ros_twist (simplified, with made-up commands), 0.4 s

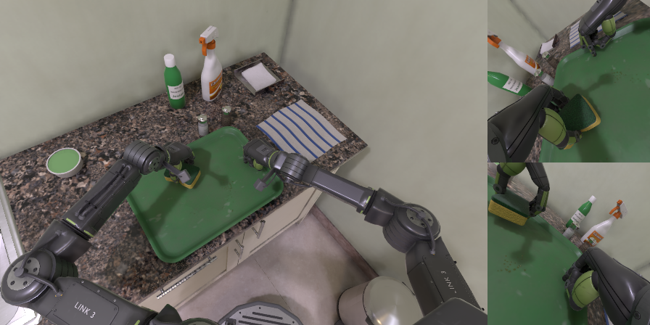R 580 209 926, 21 24 -95, 61 73 32, 0, tips 21 44 80, 18 48 125, 6 44 74, -10 40 66, -22 39 60. L 490 396 950, -1 1 -100, -94 33 1, 45, tips 16 -11 124, 21 -72 125, 4 -70 125, -13 -66 122, -27 -66 110. Camera 83 191 1694, 54 3 -84, 16 -98 7

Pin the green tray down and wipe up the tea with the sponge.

right_twist: {linear: {x: 0.001, y: 0.002, z: -0.008}, angular: {x: 0.00, y: 0.00, z: 0.00}}
right_gripper: {position: 0.000}
right_thumb: {thumb_x: 0.000, thumb_y: 0.000, thumb_z: 0.000}
right_index: {index_x: 0.000, index_y: -0.003, index_z: 0.001}
right_middle: {middle_x: 0.000, middle_y: 0.000, middle_z: 0.000}
right_ring: {ring_x: 0.000, ring_y: 0.000, ring_z: 0.000}
right_little: {little_x: 0.000, little_y: 0.000, little_z: 0.000}
left_twist: {linear: {x: 0.001, y: -0.012, z: -0.037}, angular: {x: 0.00, y: 0.00, z: 0.00}}
left_gripper: {position: 0.030}
left_thumb: {thumb_x: 0.000, thumb_y: 0.000, thumb_z: 0.000}
left_index: {index_x: 0.000, index_y: 0.000, index_z: 0.000}
left_middle: {middle_x: 0.000, middle_y: 0.000, middle_z: 0.000}
left_ring: {ring_x: 0.000, ring_y: 0.000, ring_z: 0.000}
left_little: {little_x: 0.000, little_y: 0.000, little_z: 0.000}
